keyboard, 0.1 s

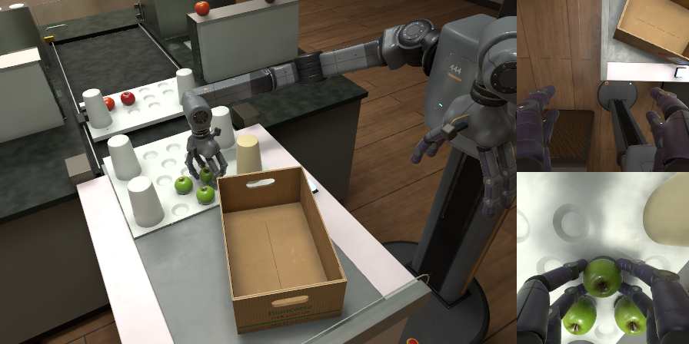R -218 932 1077, 0 100 0, 85 0 -52, 44, tips 22 -32 176, 22 31 175, -22 32 176, -22 -31 176. L 372 534 587, 0 100 0, -48 0 88, 151, tips 22 88 176, 22 -88 176, -22 -88 176, -22 88 176. Camera 958, -3 65 76, 100 4 0

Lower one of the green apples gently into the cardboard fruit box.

R> x17
